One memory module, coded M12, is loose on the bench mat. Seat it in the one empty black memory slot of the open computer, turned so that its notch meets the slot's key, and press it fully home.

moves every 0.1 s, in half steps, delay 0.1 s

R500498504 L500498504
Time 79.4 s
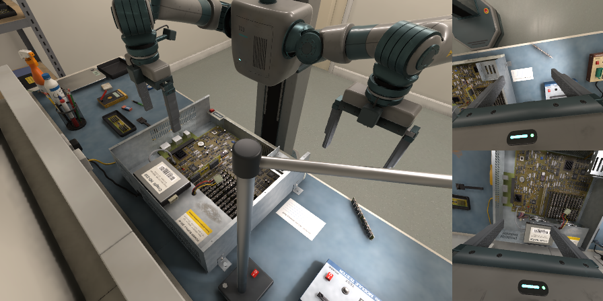C545 R453609392500600500570500428128e435555475 L574614355500600500570500428128e646558398

L502498502500502500500
L502500502500506500493
L506506500500514500500
L508512500500522500493
L512518500500532500500
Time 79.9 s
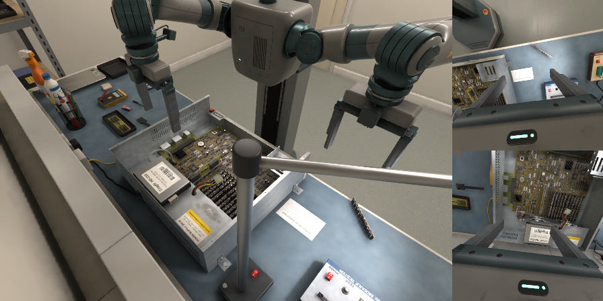C545 R453609393500600500570500428128e435555475 L574615354500600500564500423114e647560398

L514520498500538500493
L514522498498542500500
L514524498498544500493e508532496
L516526498498546500500e508522500
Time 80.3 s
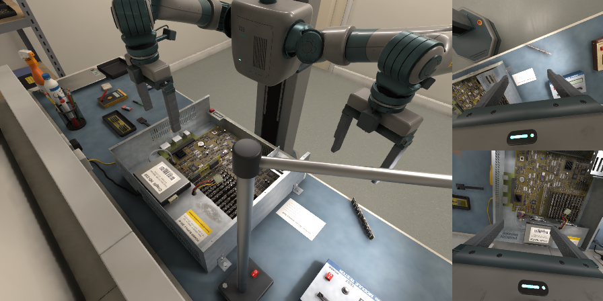C545 R453609392500600500570500428128e435555475 L576619354500600500547500412100e649567397

L516524498500546500493
L516524498500544500500
L516524496500544500493
L516524496500544498500
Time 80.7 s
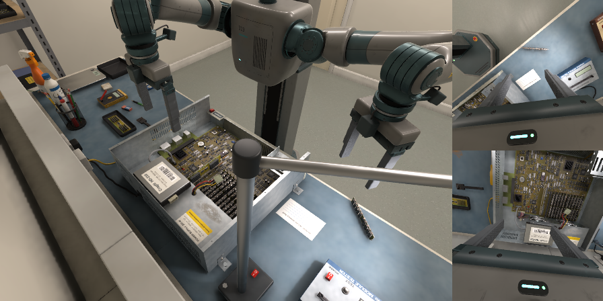C545 R453609393500600500570500428128e435555475 L579625353500600500518500402086e651570398

L516522496498546498493
L516522498498544500500
L514522498498544500493
L516520498500544500500
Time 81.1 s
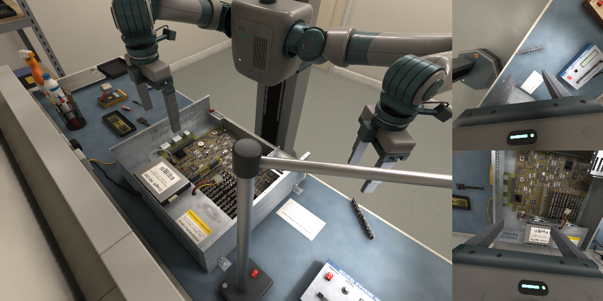C545 R453609392500600500570500428128e435555475 L582629352500600500490500400072e652571399

L514522498500546500495
L516522496500546500500
L516524496500544500496
L516526496498544500500
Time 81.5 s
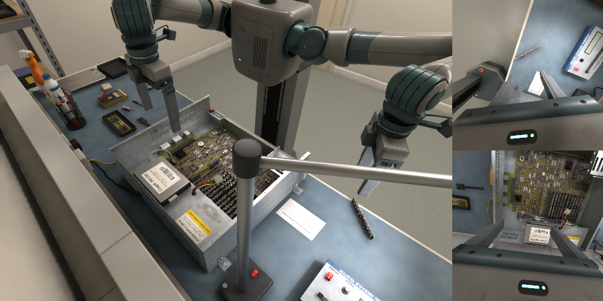C545 R453609392500600500570500428128e435555475 L584633351500600500466500406063e654571401

L518528496498544500495
L518528496498546500500
L518528496500544500496
L518526496500544500500
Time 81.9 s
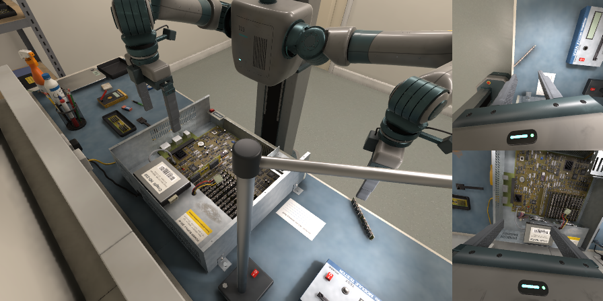C545 R453609393500600500570500428128e435555475 L587638350500600500442500418054e655570402

L516526496500544500496
L518526496500546500500
L516526496500546500495
L516526496498544500500
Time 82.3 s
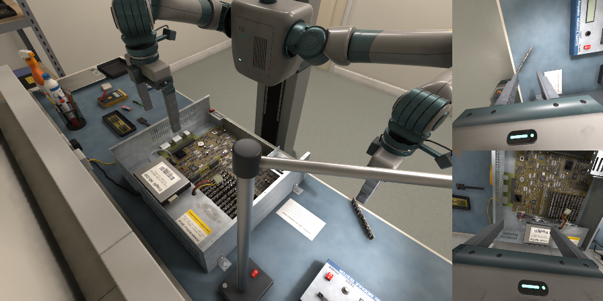C545 R453609392500600500570500428128e435555475 L591644348500600500420500440045e656570403

L516526496498544500496
L516526496498544500500
L514524496500546500496
L514524498500546498500
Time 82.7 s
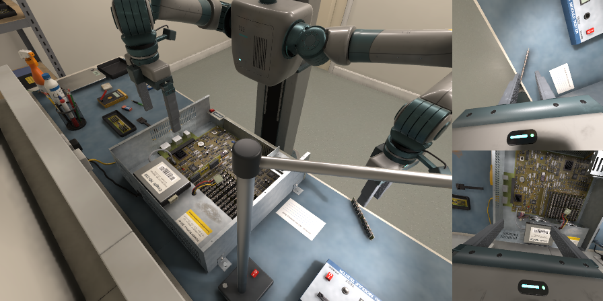C545 R453609393500600500570500428128e435555475 L593649347500600500407500464037e657570404

L512524498500544498500
L514536496500540500500
L520550494500532500500
L520556494498522500500
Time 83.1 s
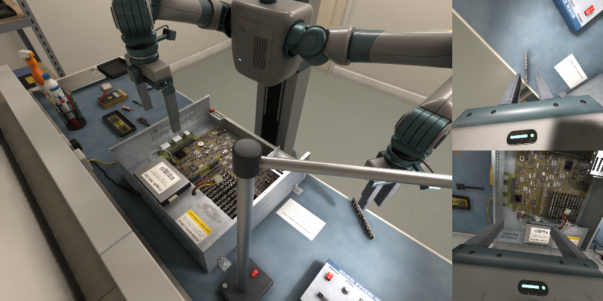C545 R453609393500600500570500428128e435555475 L595654346500600500401500486037e657571404

L516546498498514500500
L508528500
hold
hold
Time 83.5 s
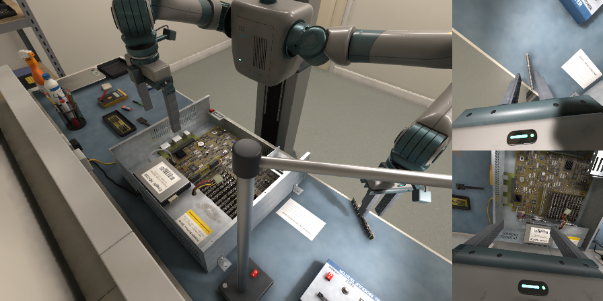C545 R453609392500600500570500428128e435555475 L598662345500600500400500494037e657571404

L500498502
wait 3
L500496504
L500494504
hold
hold
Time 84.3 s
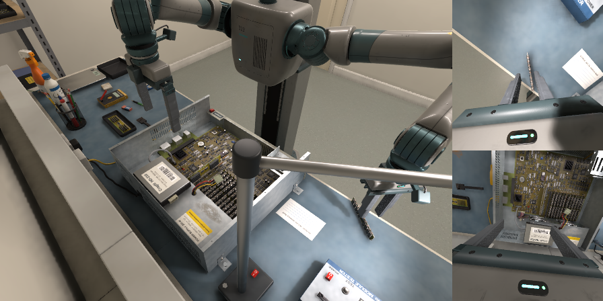C545 R453609392500600500570500428128e435555475 L598662346500600500400500494037e657571404

L500496504
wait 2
L496504500500500500492
L492510500500500500485
L488518498
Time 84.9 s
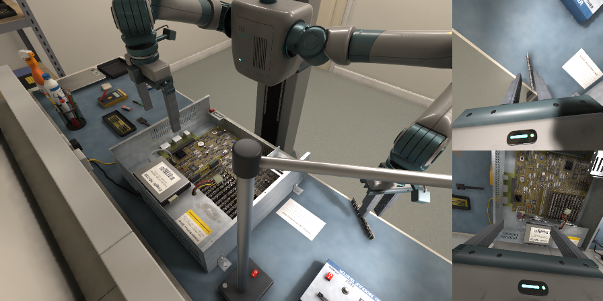C545 R453609393500600500570500428128e435555475 L597663345500600500400500494022e656572403

L490522498500498500496
L494522500
L498518502
L500512504
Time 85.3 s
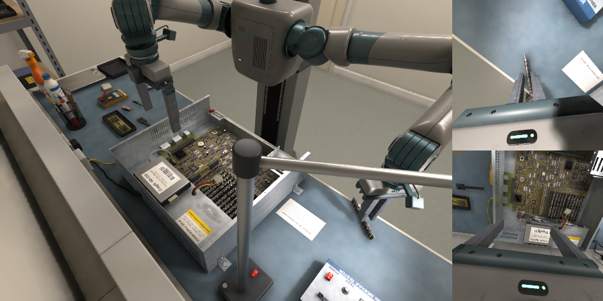C545 R453609392500600500570500428128e435555475 L596667345500600500400500493018e655574401

hold
hold
hold
L500496502500500500482
hold
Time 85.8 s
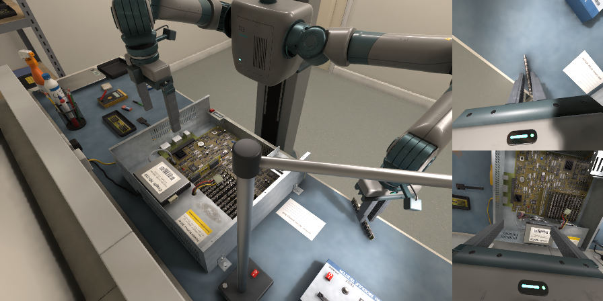C545 R453609392500600500570500428128e435555475 L596668345500600500400500493018e655574401

hold
hold
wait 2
R498498510 L500486502
R494498518 L498472504
